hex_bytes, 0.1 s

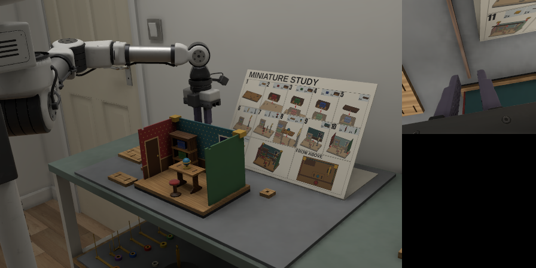R -20 419 1262, 0 100 0, 73 0 -68, 26. Base. Camera 543, -2 33 94, 100 7 0

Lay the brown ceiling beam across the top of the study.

8077E28D6800800800C33800800800
